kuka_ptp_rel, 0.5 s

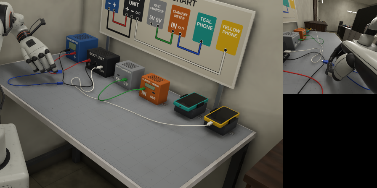R joints -74 58 54 -96 144 115, 399 512 39, 50 -20 -84, -1 -97 23, 0, tips 25 56 154, 26 77 156, 9 64 89, -15 61 80, -31 59 73. Torso joints 400. Base. Camera 60 -885 674, 45 78 -44, 89 -43 14

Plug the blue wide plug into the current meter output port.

PTP_REL {A1 0.93, A2 -4.54, A3 5.12, A4 5.56, A5 -5.89, A6 4.97}
GRIP(0.5)
SET_middle({middle_x 0.1, middle_y -1.0, middle_z 1.0})
SET_ring({ring_x 0.4, ring_y -0.5, ring_z 1.4})
